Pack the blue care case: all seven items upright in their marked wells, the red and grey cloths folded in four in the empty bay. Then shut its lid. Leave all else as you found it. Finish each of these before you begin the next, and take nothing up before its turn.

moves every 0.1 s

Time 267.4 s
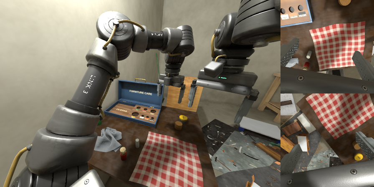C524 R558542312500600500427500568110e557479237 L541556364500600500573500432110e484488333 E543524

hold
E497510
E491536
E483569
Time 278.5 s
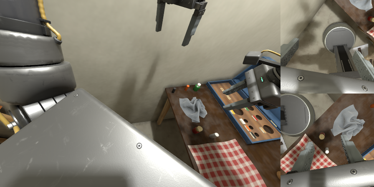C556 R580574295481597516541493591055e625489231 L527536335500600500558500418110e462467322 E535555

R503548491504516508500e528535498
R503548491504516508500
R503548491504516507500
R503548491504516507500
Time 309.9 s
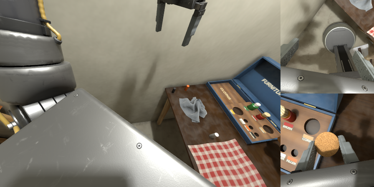C556 R681622272538587532564500423045e652541192 L527536335500600500558500418110e462467322 E535555

R512503545500496500500
R509509534500497500500
R505516520
R502516508
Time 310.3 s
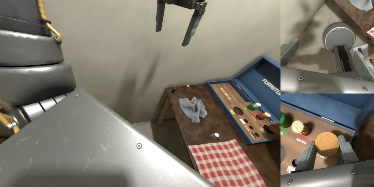C556 R685626286536587533567500426045e653542206 L527536335500600500558500418110e462467322 E535555

R501513502
hold
hold
hold
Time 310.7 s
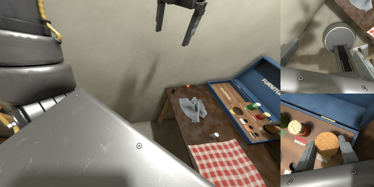C556 R685629287537587533567500426045e653544207 L527536335500600500558500418110e462467322 E535555

hold
hold
R500502499
R500503499
R500504500
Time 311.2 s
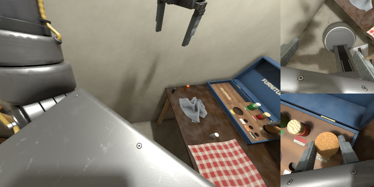C556 R685630286536587533567500426045e653545207 L527536335500600500558500418110e462467322 E535555

R500503500
R500504500
R500504500
R500505500
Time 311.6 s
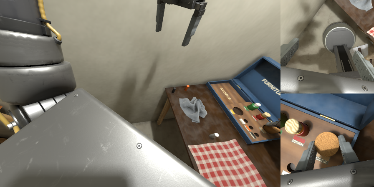C556 R686631286536587533567500426045e653545207 L527536335500600500558500418110e462467322 E535555

R500505500
R500505500
R500505500
R500504500
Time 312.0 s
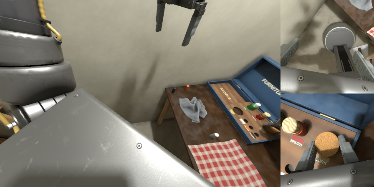C556 R686633286536587533567500426045e653547208 L527536335500600500558500418110e462467322 E535555

R500504500
R500503500
R500503500
hold
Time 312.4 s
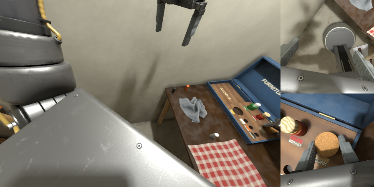C556 R686635287537587533567500426045e653547208 L527536335500600500558500418110e462467322 E535555

hold
hold
R500502500500499500513
hold
hold
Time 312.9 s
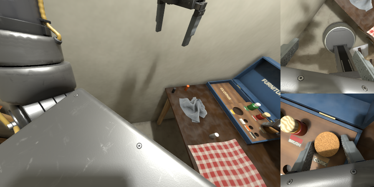C556 R686635287537587534568500427058e653548208 L527536335500600500558500418110e462467322 E535555

hold
hold
hold
hold
R500496500
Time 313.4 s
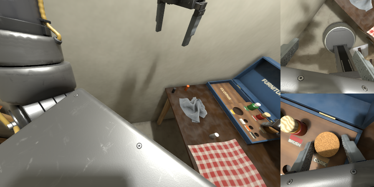C556 R686635287536587534568500427058e653548208 L527536335500600500558500418110e462467322 E535555

R500492500
R499483500e500488499
R500476498500501500503
R501470490
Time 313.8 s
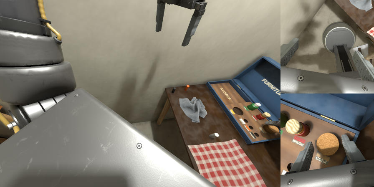C556 R686629286537587534568500426058e653544207 L527536335500600500558500418110e462467322 E535555

R502472479500501500506
R504482468500501500500
R506494459500502500503
R507502455500502500500
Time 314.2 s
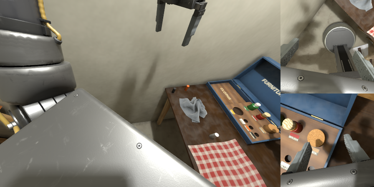C556 R687622275537587533566500425067e653541194 L527536335500600500558500418110e462467322 E535555

R507504454500502500504
R507504454500502500500
R506503454500503500503
R506502454
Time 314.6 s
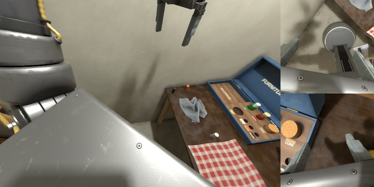C556 R690623257539586532564500423074e650544177 L527536335500600500558500418110e462467322 E535555

R506503454499502500504
R507503454499502500500
R506503456500502500500
R505502461500502500500
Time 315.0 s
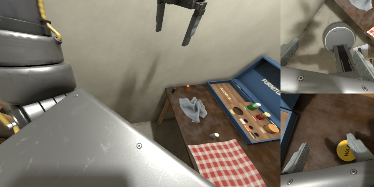C556 R692624239539587531562500421078e645547162 L527536335500600500558500418110e462467322 E535555

R504502468500502500500
R503501479
R502501488500501500503
R501500495
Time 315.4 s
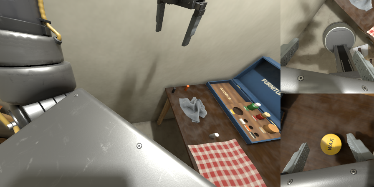C556 R694625229540587530560500420078e641549154 L527536335500600500558500418110e462467322 E535555

hold
hold
R500500500
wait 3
R500501500
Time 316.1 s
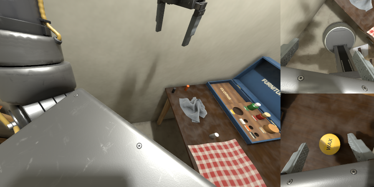C556 R694625229540587530560500420081e641549154 L527536335500600500558500418110e462467322 E535555

R500503500
R500507500
R500511500500500500497
R500515500
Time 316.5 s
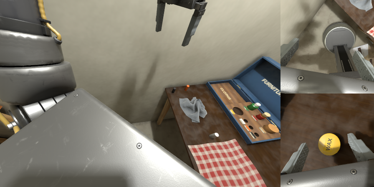C556 R694628229540587530560500420081e641550154 L527536335500600500558500418110e462467322 E535555

R499518500
R499520500500499500500
R499520500
R499517500500499500496
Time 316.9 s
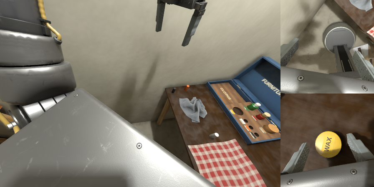C556 R694636229540587530561500421076e642550156 L527536335500600500558500418110e462467322 E535555

R500513499
R500509499
R500505500
hold
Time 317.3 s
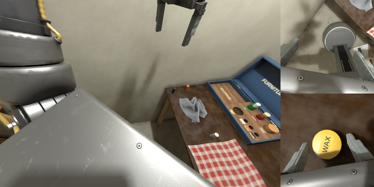C556 R694639229539587530561500421076e642551157 L527536335500600500558500418110e462467322 E535555

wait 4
R499500501
hold
hold
hold
R500499500500500500496
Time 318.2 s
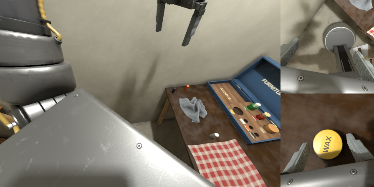C556 R693640229539587530561500421076e643551157 L527536335500600500558500418110e462467322 E535555

hold
hold
R500500500500500500496
hold
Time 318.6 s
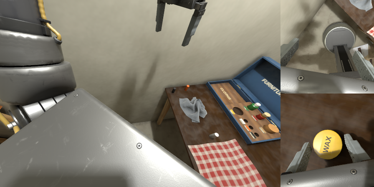C556 R694639229539587530561500421068e643551157 L527536335500600500558500418110e462467322 E535555

R500500500500500500496
hold
R500500500500500500496
hold
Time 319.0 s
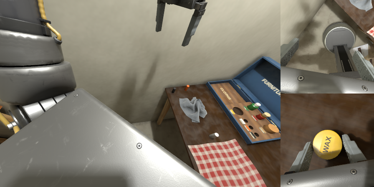C556 R694639229539587530561500421060e643551157 L527536335500600500558500418110e462467322 E535555

R499500500500500500496
hold
R500499500500500500496
R500499500
R500499500500500500496
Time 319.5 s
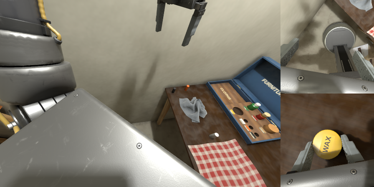C556 R693639229539587530561500421055e643551157 L527536335500600500558500418110e462467322 E535555

hold
R500500500500500499505
hold
R499500500500500500500
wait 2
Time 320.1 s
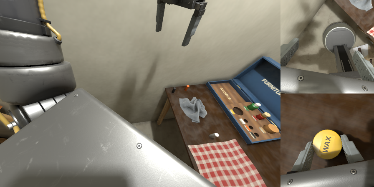C556 R693640229540587530561500421055e643551157 L527536335500600500558500418110e462467322 E535555

R499496500
R497491501
R494483502
R491476502
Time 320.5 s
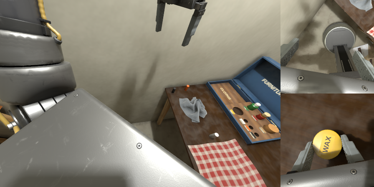C556 R692636229540587530561500421055e642551156 L527536335500600500558500418110e462467322 E535555

R487466505
R484461510
R483469522
R483481535500499500500e513489525
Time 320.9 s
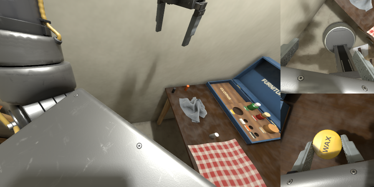C556 R687623233540586531561500421055e641549155 L527536335500600500558500418110e462467322 E535555

R483492545e518486537 Le499499503
R484497547500499500500e518485543
R484499547500498500500
R485499546
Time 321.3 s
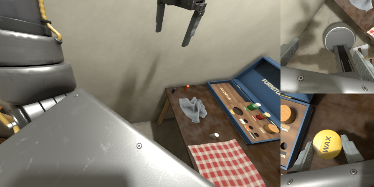C556 R680621251539587531562500422055e648544170 L527536335500600500558500418110e462467322 E535555

R485499545
R484500545500499500500
R484500546500498500500
R484499547
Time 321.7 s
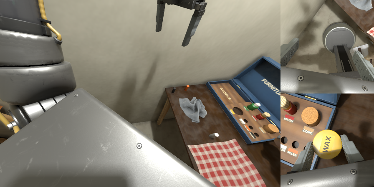C556 R674622269539587532564500423055e652541189 L527536335500600500558500418110e462467322 E535555

R485499547
R485499545500499500500e499492549
R484500546501498500500
R484499546501498500500
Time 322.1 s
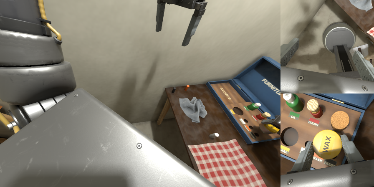C556 R669621287538587532565500424055e652538209 L527535335500600500558500418110e462467322 E535555

R484499546
R485499546500499500500
R485500546500498500500
R485504543
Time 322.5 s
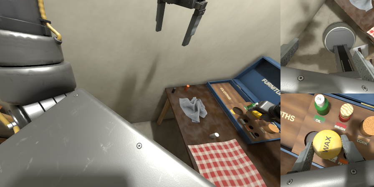C556 R663621306537587533566500425055e649538227 L527535335500600500558500418110e462467322 E535555

R489511532
R494517518
R498517507
R499512501
